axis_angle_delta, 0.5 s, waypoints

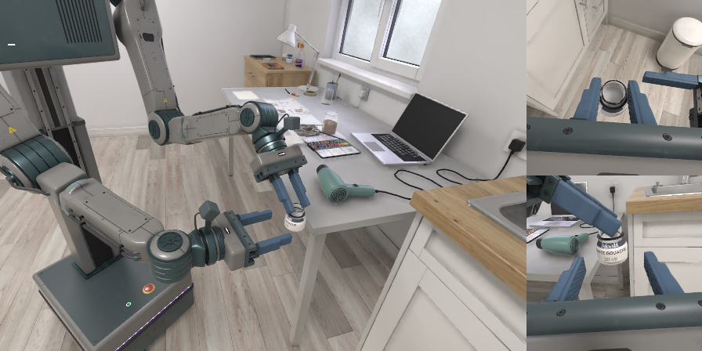R 739 74 148, 44 90 -5, 90 -44 0, 68. L 757 123 186, 72 -26 -64, -34 -94 0, 30. Camera 953 -298 528, -48 71 -52, 81 59 6

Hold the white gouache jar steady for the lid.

right position: 2.2 4.5 -0.3; rotation: -0.92 0.36 -0.18 0.2
left position: 0.2 -0.3 0.1; rotation: -0.80 -0.60 -0.09 0.1; gripper: 0.0
